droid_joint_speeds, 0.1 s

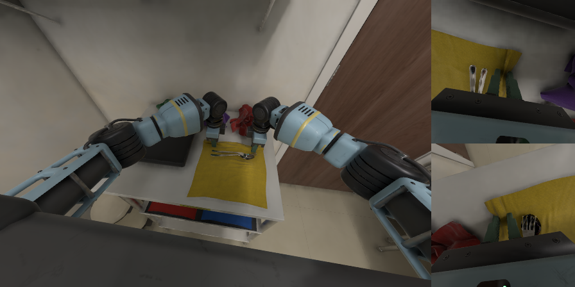R joints 96 14 -80 63 71 -87 -42, 600 -99 13, 1 0 -100, -100 1 -1, 17. L joints 94 10 -75 59 67 -89 -44, 603 80 13, 1 0 -100, 100 -1 1, 14. Torso joints 431. Base. Head 8 50. Camera 176 11 517, 64 9 -76, 15 -99 0

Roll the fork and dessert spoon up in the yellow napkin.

[-0.03, 0.03, -0.01, 0.08, -0.02, 0.02, 0.04, 0.88, -0.02, 0.03, 0.00, 0.09, -0.01, 0.00, 0.04, 0.90, 0.000, 0.000, 0.000, 0.00, 0.00, 0.00]
